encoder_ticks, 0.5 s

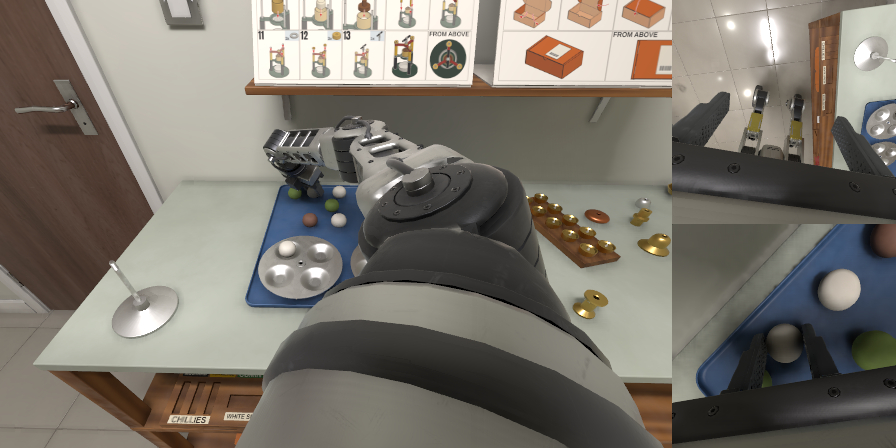R joints 59 64 -75 40 -123 68 90, 390 -727 29, -13 -52 -85, -97 24 0, 38. L joints 140 6 -122 61 -37 98 -136, 462 48 434, 0 0 -100, 0 -100 0, 110. Torso joints 393. Base. Head -69 40. Camera 71 -79 496, 28 -72 -64, -93 -36 0
2720,2775,1198,2501,651,2823,3070,38,3640,2116,664,2741,1632,3159,501,110,393,0,0,2048,1264,2502

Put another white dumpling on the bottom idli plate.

2734,2825,1200,2600,643,2867,3097,33,3641,2117,664,2743,1632,3159,502,110,393,0,0,2048,1264,2502
